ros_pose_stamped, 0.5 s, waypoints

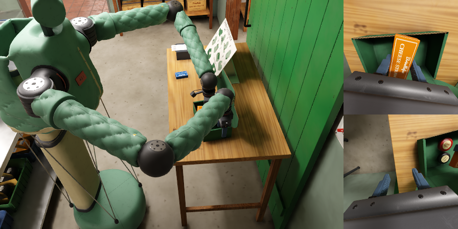R 796 -34 191, 0 0 -100, -29 96 0, 60. L 723 174 119, -1 0 -100, -1 100 0, 49. Base. Camera 749 -1006 1263, -14 70 -70, 99 13 -7
right_pose: {position: {x: 0.7965, y: -0.0342, z: 0.1909}, orientation: {x: 0.147, y: -0.989, z: 0.000, w: 0.002}}
right_gripper: {position: 0.0601}
left_pose: {position: {x: 0.7231, y: 0.1737, z: 0.1185}, orientation: {x: 0.005, y: -1.000, z: -0.001, w: 0.003}}
left_gripper: {position: 0.0492}
base: {forward: 0.0000, left: 0.0000, turn_left: 0.000}

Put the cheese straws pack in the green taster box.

right_pose: {position: {x: 0.7963, y: -0.0350, z: 0.1908}, orientation: {x: 0.147, y: -0.989, z: 0.000, w: 0.002}}
left_pose: {position: {x: 0.7649, y: 0.1162, z: 0.1173}, orientation: {x: 0.148, y: -0.989, z: -0.001, w: -0.001}}
left_gripper: {position: 0.0469}
